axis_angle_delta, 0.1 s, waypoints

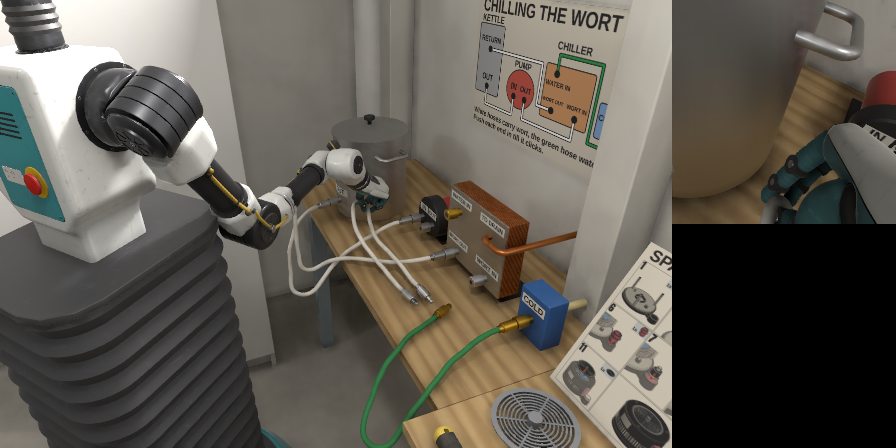R 630 -183 85, 17 30 -94, 84 -55 -3, 1, tips 12 38 124, 26 49 125, 3 58 126, -10 43 56, -22 42 51. Base. Camera -411 -723 726, 73 45 -51, 50 -87 -5

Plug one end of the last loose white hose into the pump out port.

position: 0.2 -0.1 -0.3; rotation: 0.31 0.22 -0.92 2.1; gripper: 0.0; thumb: 0.8 3.5 -1.8; index: -0.7 -1.5 -0.8; middle: 0.2 -1.9 -1.0; ring: 0.0 0.0 0.0; little: 0.1 -0.1 0.1
base: 0.0 -0.1 0.0
